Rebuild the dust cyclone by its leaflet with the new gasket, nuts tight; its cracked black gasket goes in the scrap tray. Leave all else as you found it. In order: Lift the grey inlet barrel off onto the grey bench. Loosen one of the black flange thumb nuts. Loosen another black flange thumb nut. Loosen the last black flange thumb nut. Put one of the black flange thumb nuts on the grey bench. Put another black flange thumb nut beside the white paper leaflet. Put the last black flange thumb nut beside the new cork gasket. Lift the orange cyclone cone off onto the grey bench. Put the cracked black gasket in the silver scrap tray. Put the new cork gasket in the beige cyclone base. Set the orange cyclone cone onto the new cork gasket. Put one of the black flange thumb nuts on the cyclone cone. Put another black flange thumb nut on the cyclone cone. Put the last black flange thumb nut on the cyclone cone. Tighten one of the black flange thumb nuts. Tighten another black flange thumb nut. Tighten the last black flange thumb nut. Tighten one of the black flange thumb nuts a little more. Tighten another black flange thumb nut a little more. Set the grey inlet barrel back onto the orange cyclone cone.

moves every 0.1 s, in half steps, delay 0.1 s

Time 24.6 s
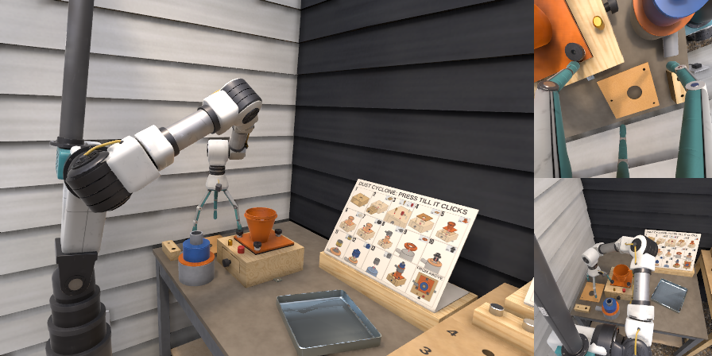C513 R456616544500600500405500530175t500404699i583548699m417547699e481500470

R497498432
R513502436t500494498
R533500461t500488496
R533500499t500486496
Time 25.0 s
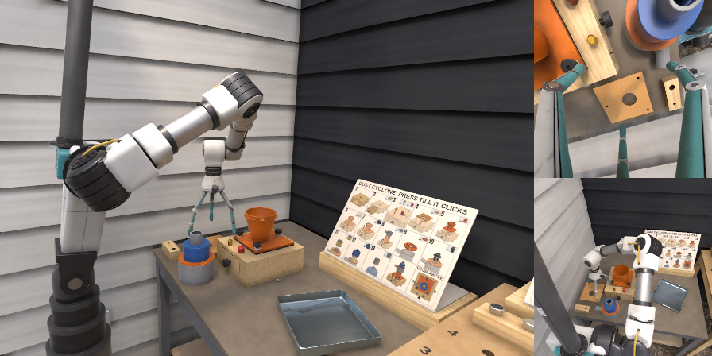C513 R454615536500600500404500528171t500414702i583548699m417547699e483496464

R520498532t500489496
R503498553t500496499
R493498562t500503501
R480498552t500507503
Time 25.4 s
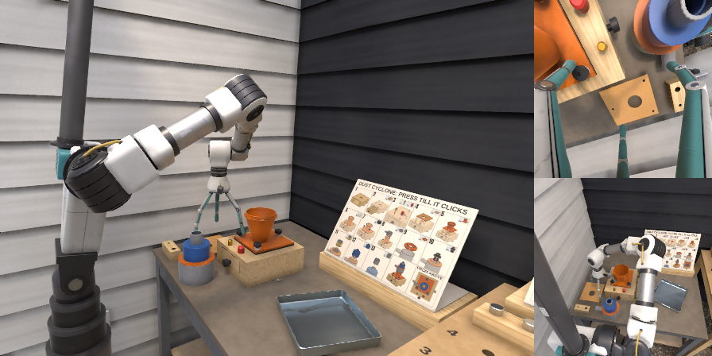C513 R459616537500600500405500530175t500397697i583548699m417547699e484498464

R468498534t500510504
R469498501t500511504
R479498469t500510503
R491498446t500501500
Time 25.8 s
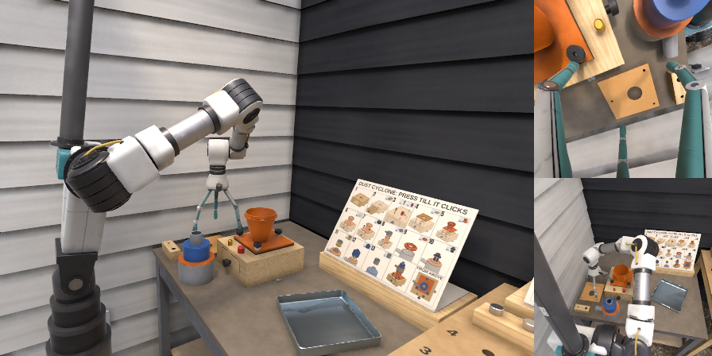C513 R456616544500600499405500530175t500405700i583548699m417547699e481500470

R498500434
R514502440t500491497
R531500464t500488496
R531500499t500486496
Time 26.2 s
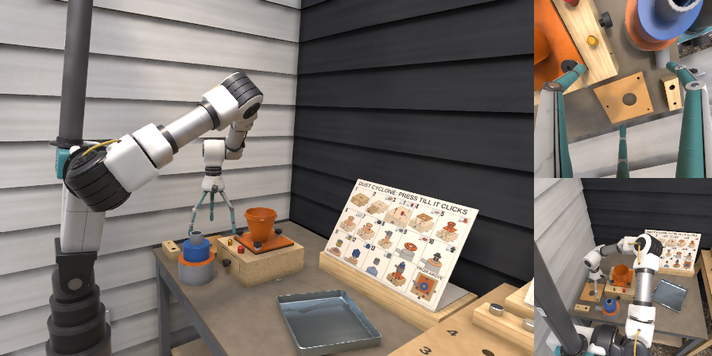C513 R455615536500600500404500529171t500414702i583548699m417547699e483496464

R518498532t500489496
R503498553t500497499
R495498562t500503501
R480498554t500507503
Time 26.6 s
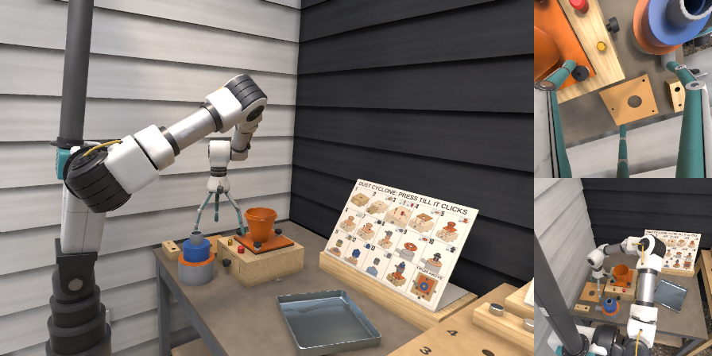C513 R459616537500600500405500530175t500397696i583548699m417547699e484498464

R466498535t500511504
R467498501t500511504
R479498469t500510503
R493496446t500501500
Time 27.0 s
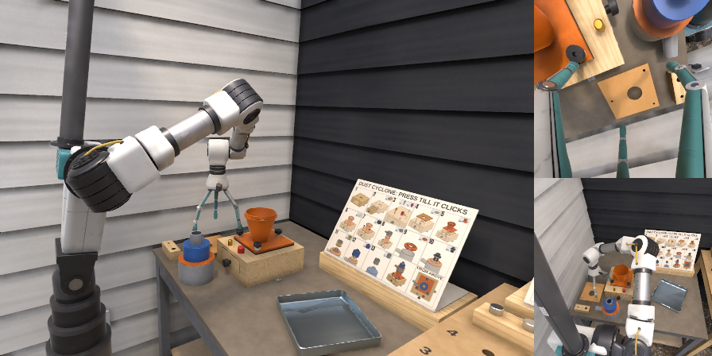C513 R456616544500600499404500530175t500405700i583548699m417547699e481500470

R500498435t500497499
R514500442t500491498
R531500464t500488497
R531500499t500486496
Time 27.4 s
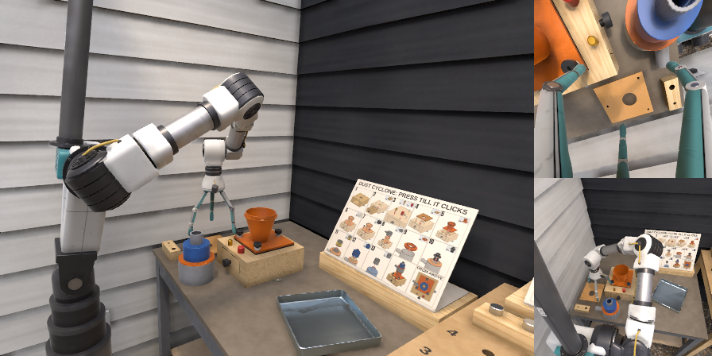C513 R455615536500600500404500529171t500414702i583548699m417547699e483497464

R518498532t500489496
R503498553t500497499
R495498562t500503501
R480500552t500507502e479512542
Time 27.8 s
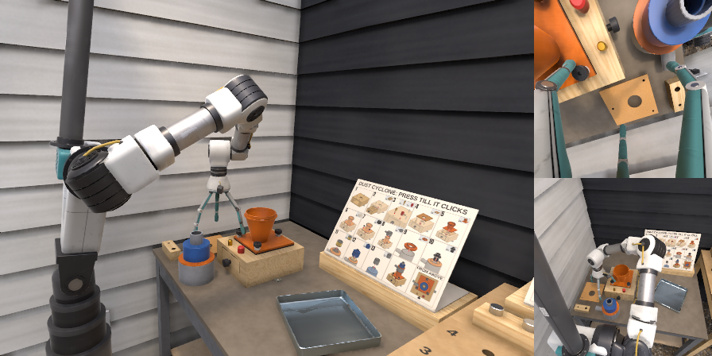C513 R459615537500600500405500530175t500397697i583548699m417547699e484498464

R468498534t500511504
R469498501t500511504
R479498469t500510503
R493498446t500501500
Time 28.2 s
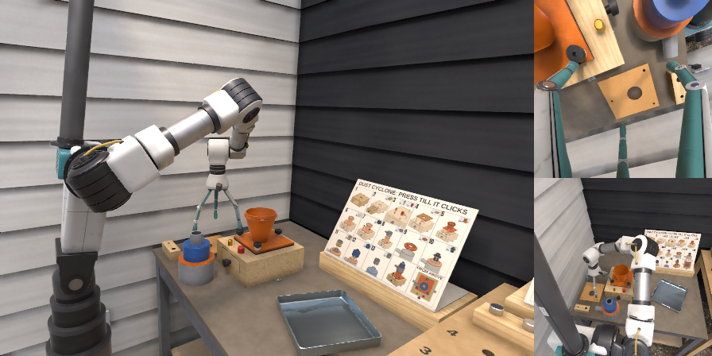C513 R456615544500600499404500530175t500405700i583548699m417547699e481499470

R500500435t500497499
R514502442t500491498
R531500464t500488496
R530500497500502500500t500486496
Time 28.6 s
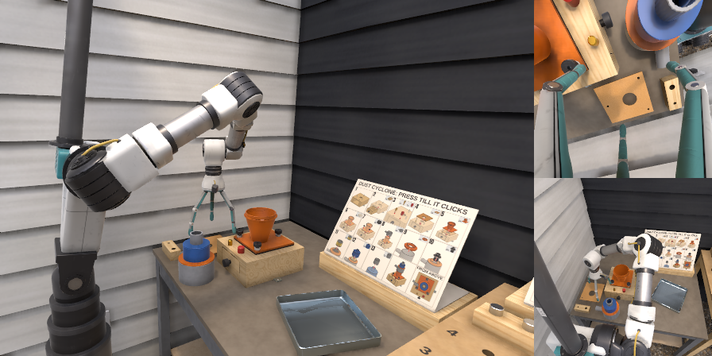C513 R455615536500600500404500529171t500415702i583548699m417547699e482496464

R520498532t500489496
R507498554
R502498566t500502501
R501498554t500507503
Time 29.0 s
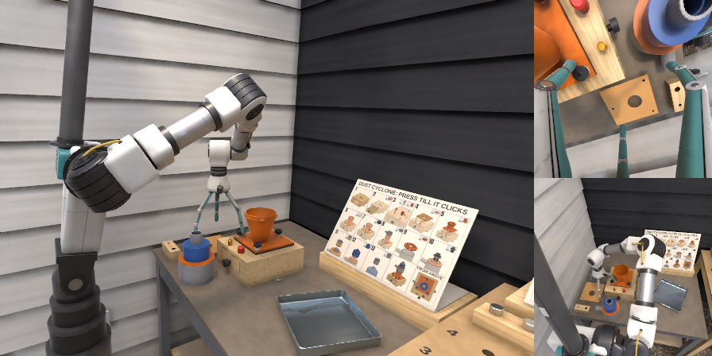C513 R459615537500600500405500530175t500397697i583548699m417547699e484498464

Rt500509504
Rt500506502
Rt500502500
hold
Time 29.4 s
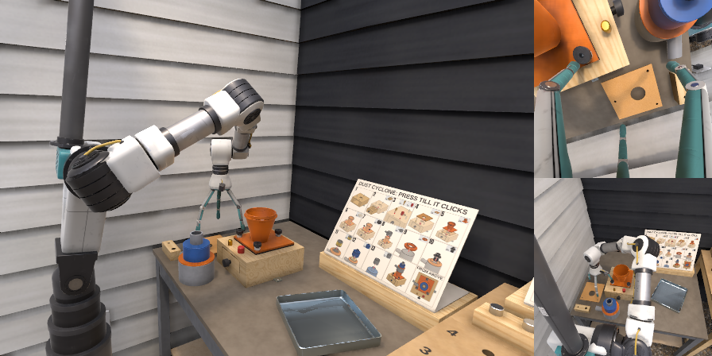C513 R460615544500600500405500530175t500405700i583548699m417547699e482500469

Rt500499499
R494498500t500499500
R480498502
R465498500
R466498485
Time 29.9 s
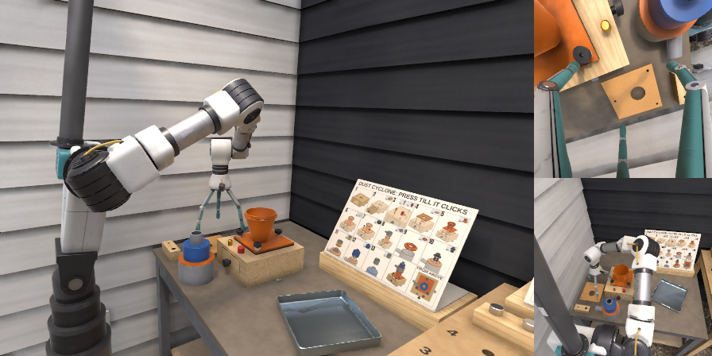C513 R460615544500600500405500530175t500405699i583548699m417547699e482500469

R479498464
R493498446
R497498432
R513502436t500493498
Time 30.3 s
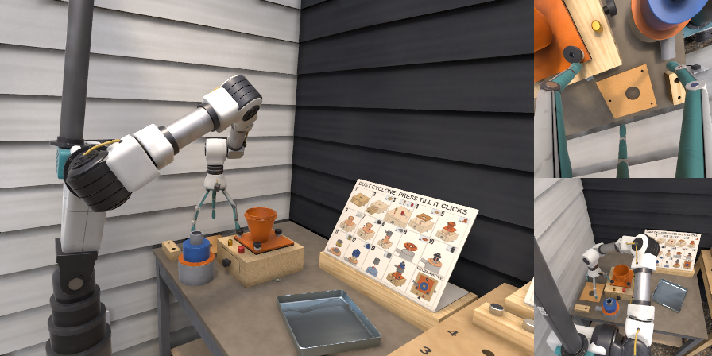C513 R455615543500600501404500528175t500408701i583548699m417547699e481498467

R532500460t500488496
R532500497t500486495
R520498532t500489496
R503498553t500497499
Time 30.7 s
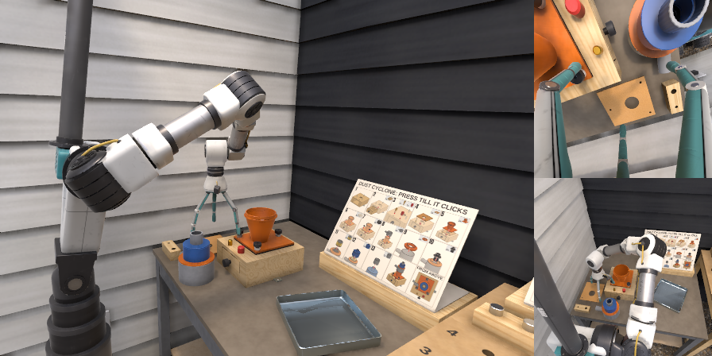C513 R458615534500600500404500530175t500403699i583548699m417547699e484496462

R495498562t500503501
R480498554t500507503
R468500534t500511504
R469500501t500511504
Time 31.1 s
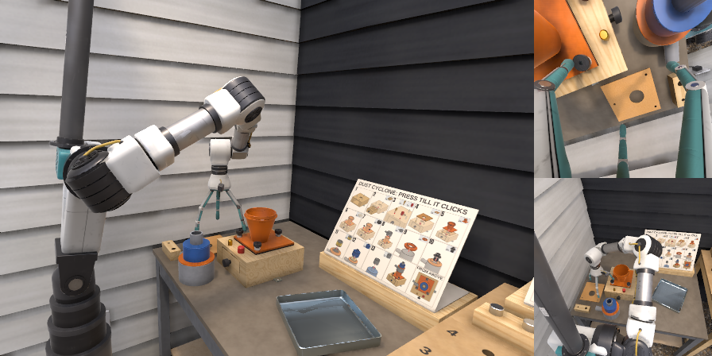C513 R459615542500600500405500530175t500397696i583548699m417547699e482499467

R479498469t500509503
R493496446t500501500
R498498436t500497499
R514500442t500491497
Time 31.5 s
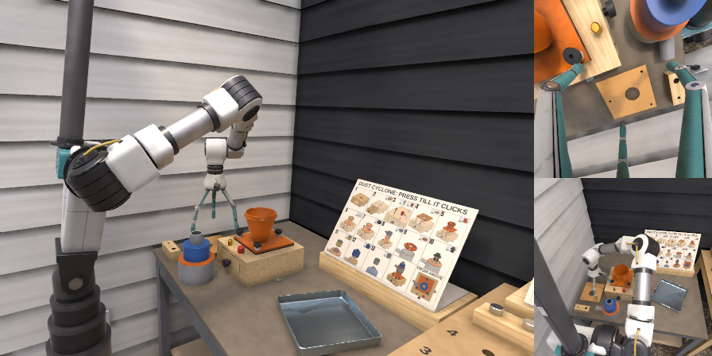C513 R455615541500600500404500529172t500413702i583548699m417547699e481498467

R531502464t500488497
R531500499t500486496
R519498530t500488496
R503498553t500496498
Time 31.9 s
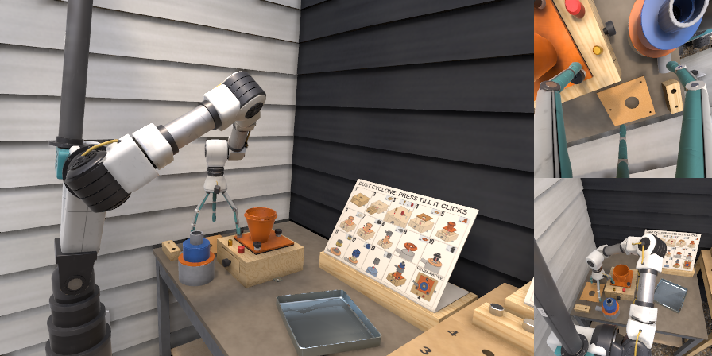C513 R458615534500600500405500530175t500404699i583548699m417547699e484496462

R495498562t500502501
R480498554t500507503
R468498534t500510504
R468498499t500511504
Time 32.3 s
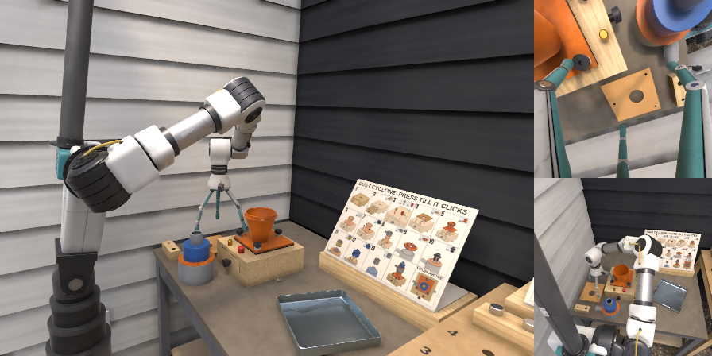C513 R459615542500600500405500530175t500396697i583548699m417547699e482499467

R480498468t500507502
R493498446t500502500e511480466
R500500435e514476456
R514500442t500493498e517486460
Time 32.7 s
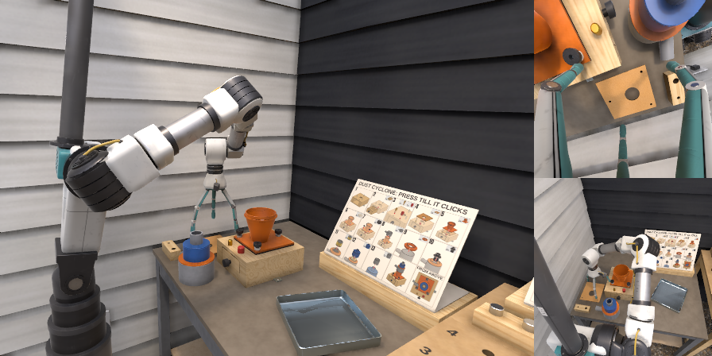C513 R455614541500600500404500529173t500413702i583548699m417547699e482498467

R531500464t500489497
R529500500t500486496
R518498532t500489496
R505498553t500497499
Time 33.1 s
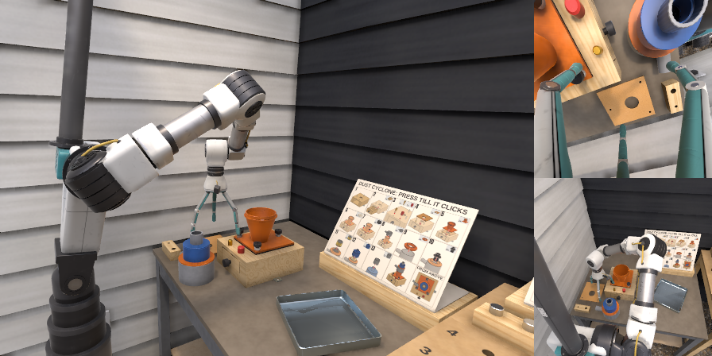C513 R458615534500600500405500530175t500405700i583548699m417547699e484496462

R495498562t500502501
R482498553t500507503
R468498532t500510504
R468498499t500508503
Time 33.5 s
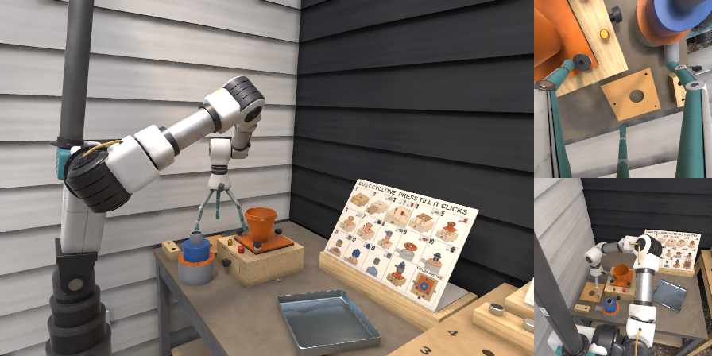C513 R459615542500600500405500530175t500399698i583548699m417547699e482499467

R480498468t500504501
R490498445t500499500
R491500434
R495500445t500492497
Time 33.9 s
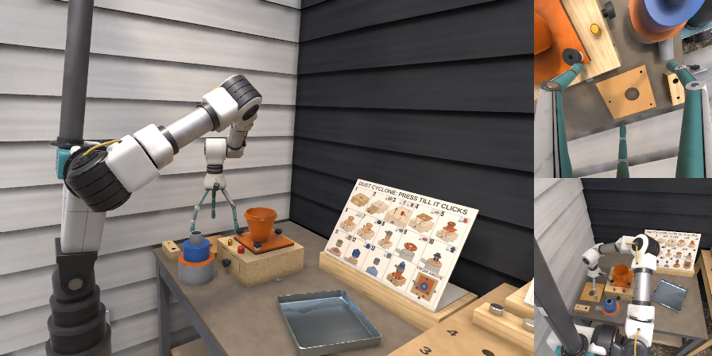C513 R455614541500600500404500529173t500412702i583548699m417547699e481497467

R499500467t500489496
hold
Rt500499500
Rt500502501
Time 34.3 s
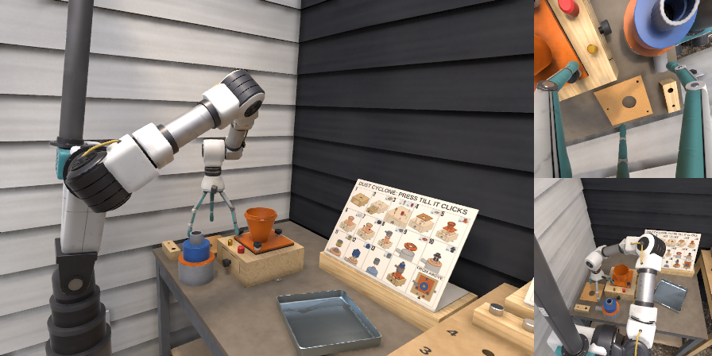C513 R455615534500600500405500530175t500403699i583548699m417547699e483495463

hold
R498496501
R498490501
R498480501
R496462495
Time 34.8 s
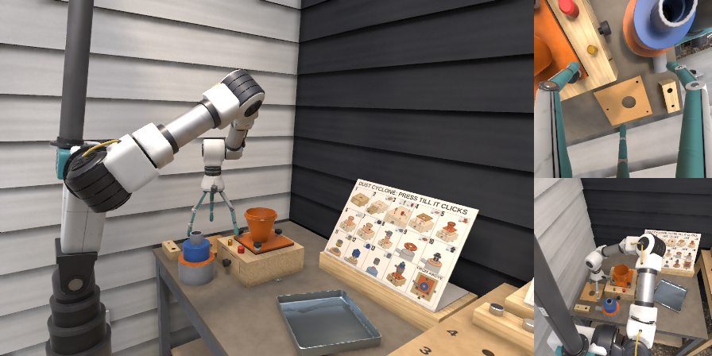C513 R454614533500600500405500530175t500404700i583548699m417547699e483495463

R496444487500498500500
R494426464500484500500
R492416438500466500500
R495416412500440500500
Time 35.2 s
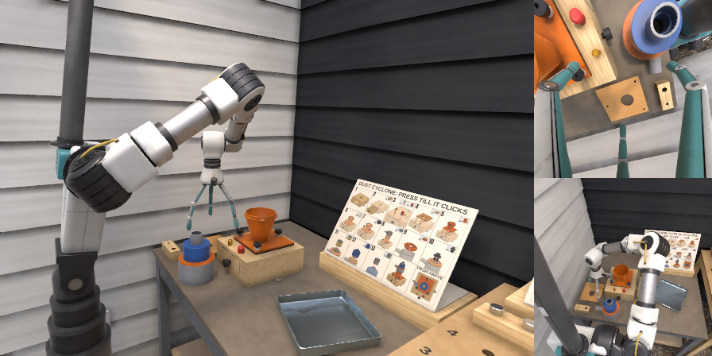C513 R454607532500600500404500528175t500404700i583548699m417547699e483491459

R502424391500420500500
R517438387500406500500e543498373
R532452389498400501500
R547468395498398499500
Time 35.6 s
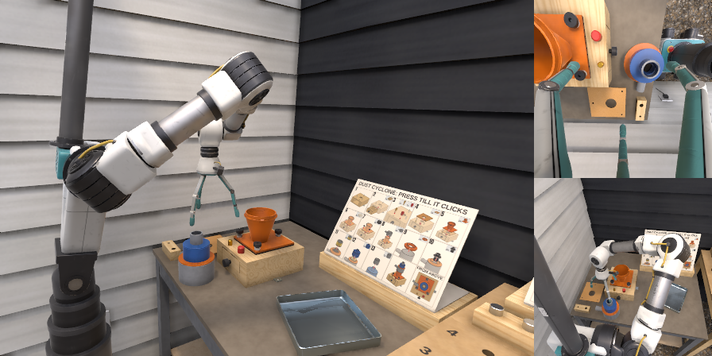C513 R455594514500600501401500484175t500404700i583548699m417547699e487488441

R554480399498396499500
R564496405498396499500
R570508409498396499500e540564385
R576530418498396499500e536572394
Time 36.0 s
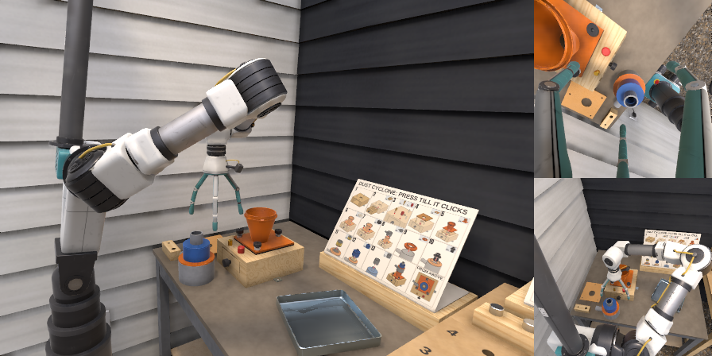C513 R464591498500600501425500434175t500404700i583548699m417547699e495493421

R582550424498398499500e532578401
R592566436499404498500e528582409
R597576447500414500500e523580421
R588580460499438498500
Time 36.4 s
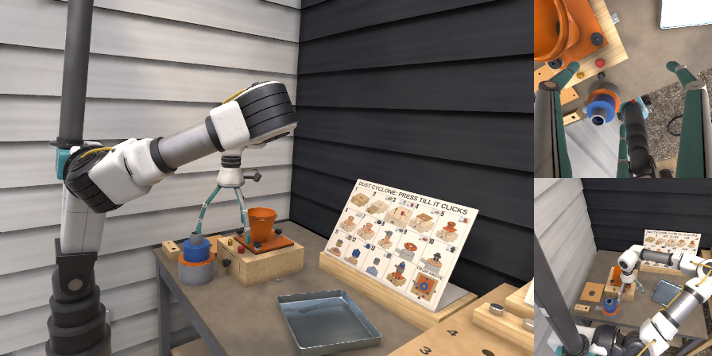C513 R478599487500600500469500405175t500404700i583548699m417547699e500505405

R571578471499462498500
R543568483
R521554492
R506538498
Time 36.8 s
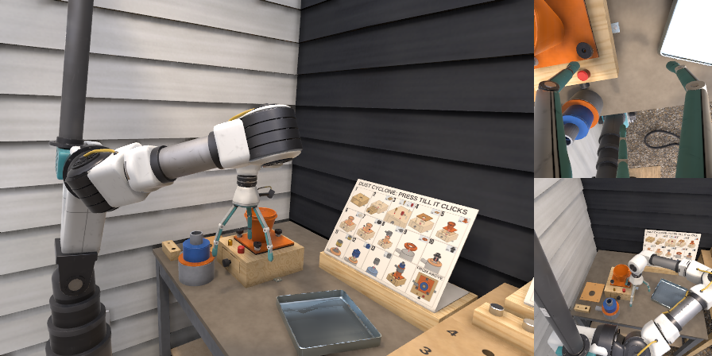C513 R488610482500600500490500400175t500404700i583548699m417547699e502514398

R500524500
hold
hold
hold
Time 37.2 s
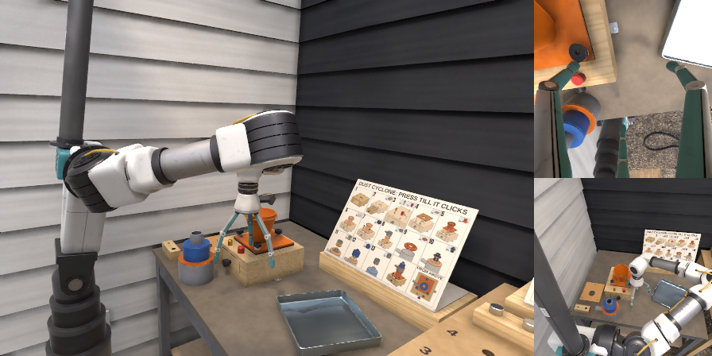C513 R489616482500600500491500400175t500404700i583548699m417547699e503517398

hold
R499498490
R505500482
R521498486
R539498497
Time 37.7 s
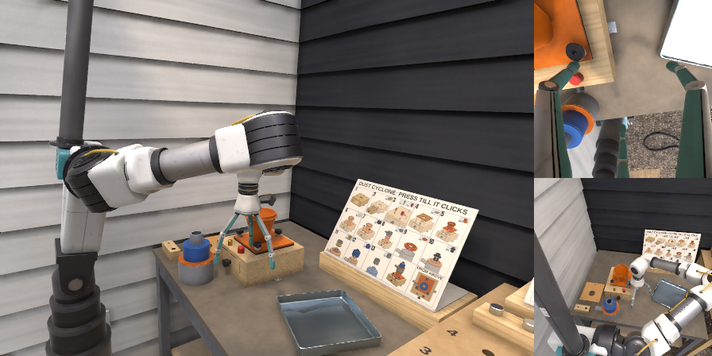C513 R490616480500600500491500400175t500404700i583548699m417547699e503517397

R553498510e501504496
R563498517
R556502530t500493497
R530500539t500487496
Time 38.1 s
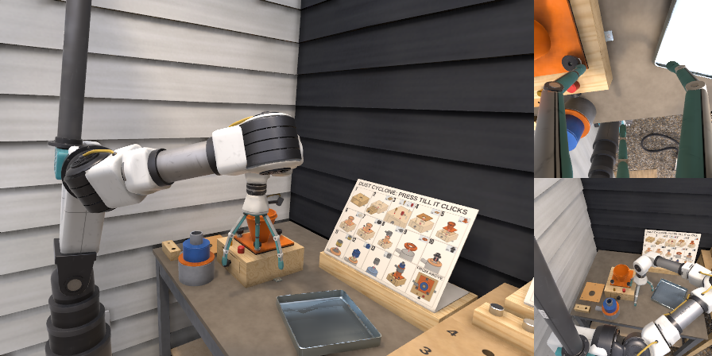C513 R496616480500600501493501400171t500415703i583548699m417547699e503518395

R490496532t500485495
R460494514
R443496496t500501500
R438498487
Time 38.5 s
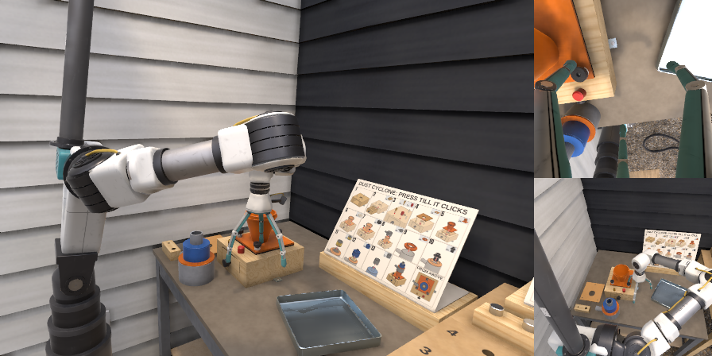C513 R497616484500600500491500400175t500398697i583548699m417547699e504517400

R449498473t500508503
R471498463t500511504
R504498472t500511504
R533498491t500506502e497506484
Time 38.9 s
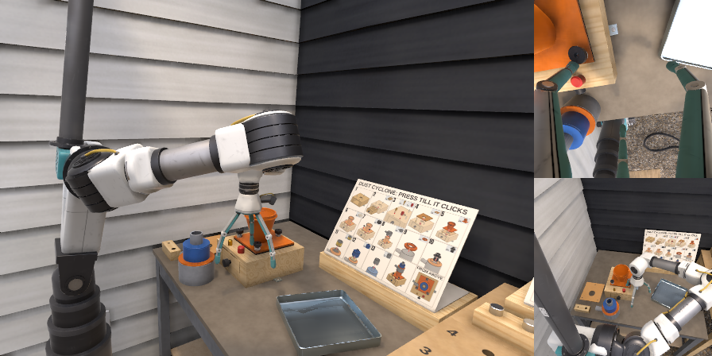C513 R490616481501600500491500400175t500405699i583548699m417547699e503517397

R552498506t500501501e501506496
R559498516t500496499e502504508
R550498527t500490497
R526498538t500487496
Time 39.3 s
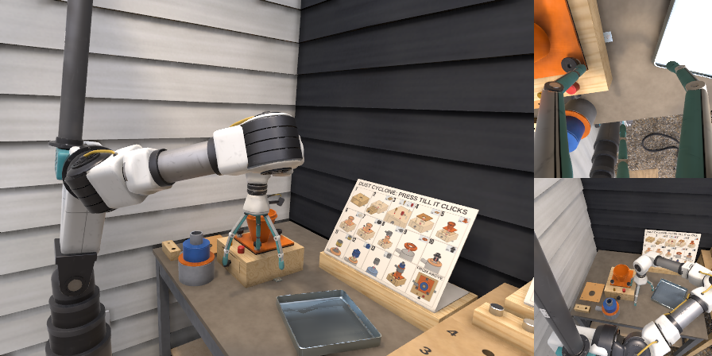C513 R497616480500600500492500400171t500416703i583548699m417547699e503518395

R492496531t500486495
R462496513t500491497
R444496495t500499500
R438498487t500503501
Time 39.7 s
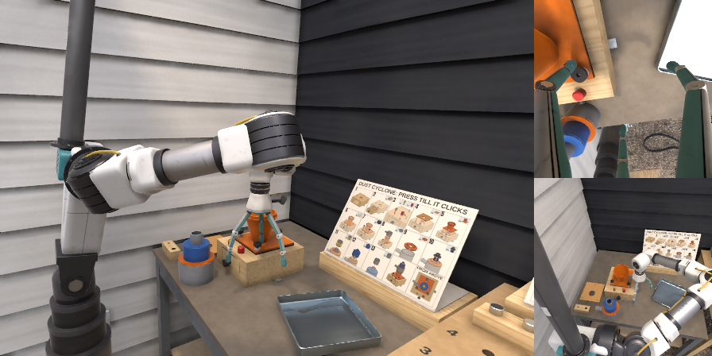C513 R497616484500600500491500400175t500398697i583548699m417547699e504517400

R449498473t500508503
R469498465t500511504
R504498472t500512504
R532500489t500508503e498508486
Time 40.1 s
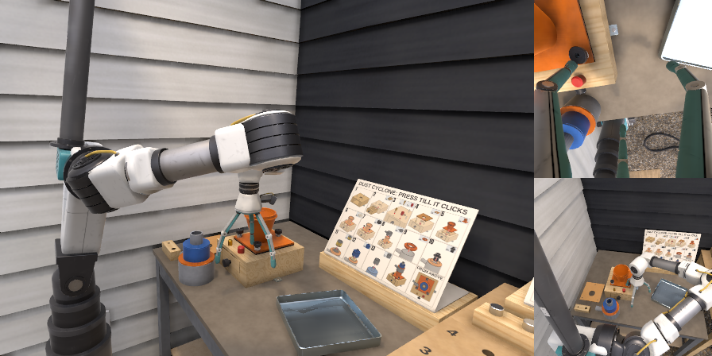C513 R490616481501600500491501400175t500404699i583548699m417547699e503517397

R552498506t500502501e501506496
R562500513t500498499e502504508
R552502529t500491497
R528500538t500487496
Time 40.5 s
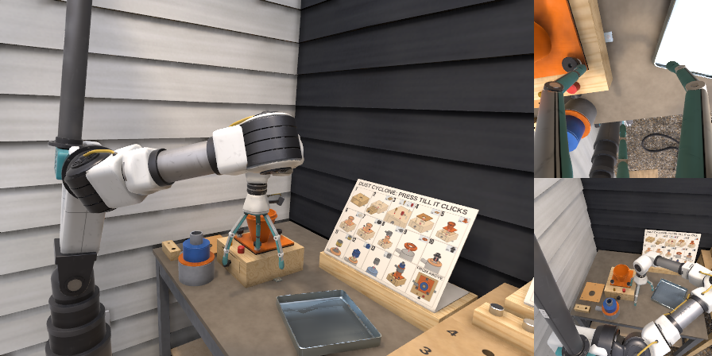C513 R497616480500600500492500400170t500416703i583548699m417547699e503518395

R490496530t500486496
R462496513
R443496496t500501500
R438498487
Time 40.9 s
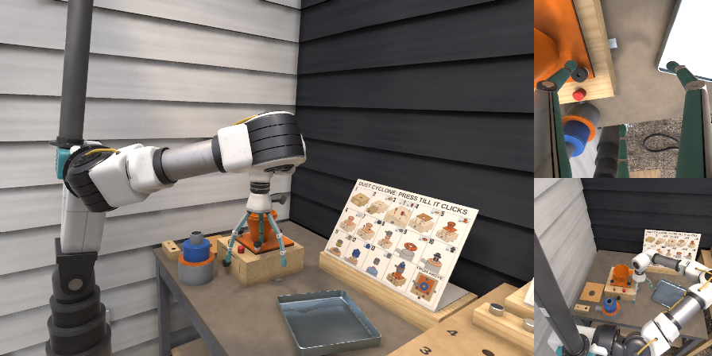C513 R497616484500600500491500400175t500399698i583548699m417547699e504517399

R449498473t500508503
R471498463t500511504
R504498472t500511504
R532498489t500507502
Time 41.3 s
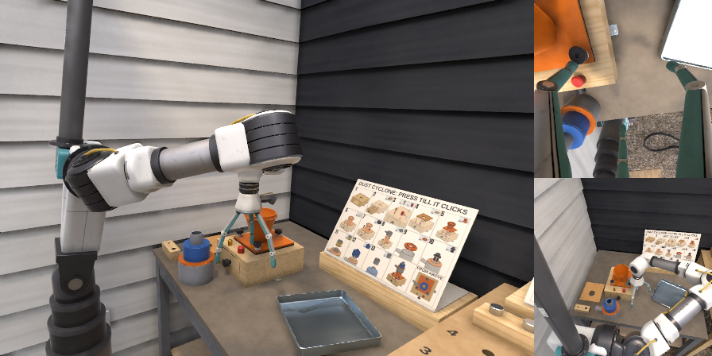C513 R490615481501600500491500400175t500405700i583548699m417547699e503517397

R552498506t500501500e500504494
R562500513t500497499
R552502529t500491498
R528500538t500487497
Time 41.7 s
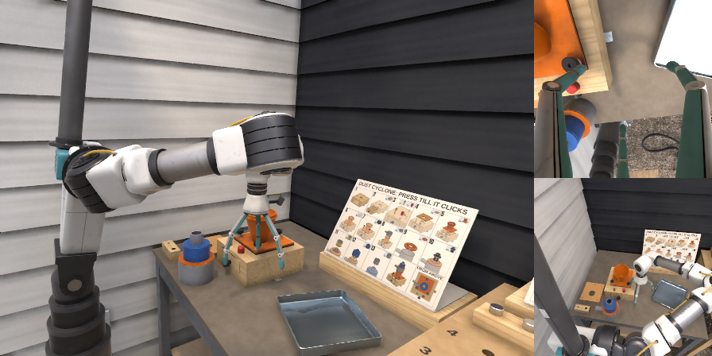C513 R497616480500600501492501400171t500416702i583548699m417547699e503518395

R490496532t500487496
R460494514t500492497
R441496498t500500499
R433496492t500503501
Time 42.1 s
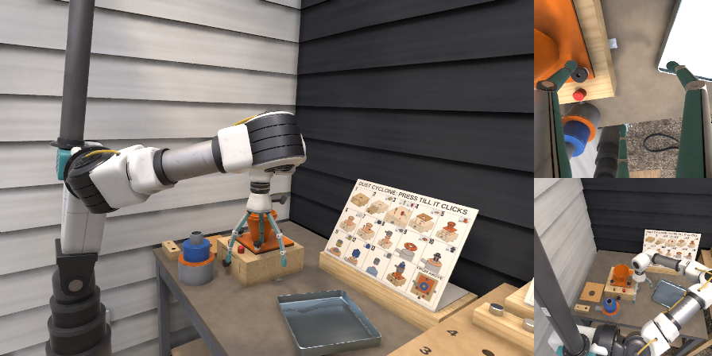C513 R497616485500600500491500400175t500399697i583548699m417547699e504517400

R444498493t500508503
R465498493t500510504
Rt500507503
Rt500501500
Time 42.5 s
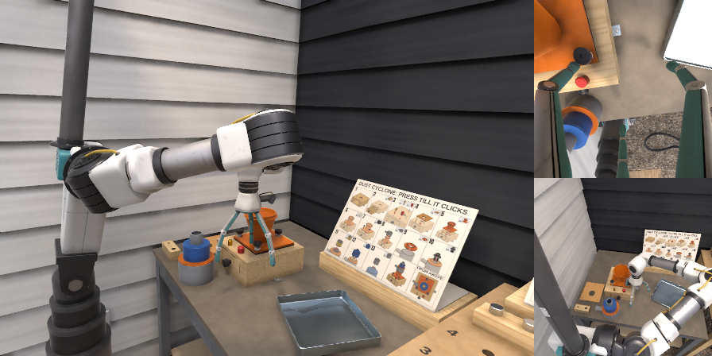C513 R490615484501600500491500400175t500406700i583548699m417547699e503516400

Rt500499499
Rt500498499
R497498497
R499498484
R504498470e493504462
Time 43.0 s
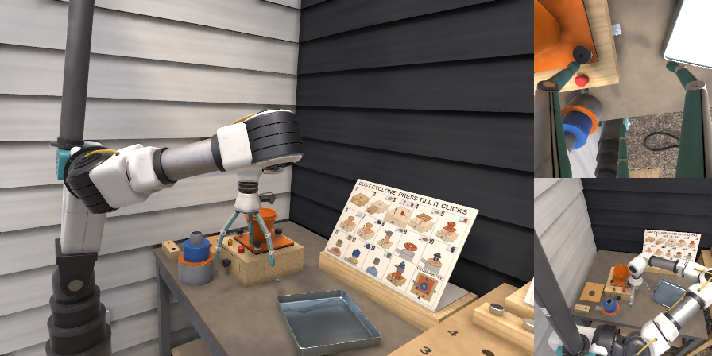C513 R489615483500600500491500400175t500405699i583548699m417547699e503516400

R520498476
R537498489
R554498505
R565498515t500499500
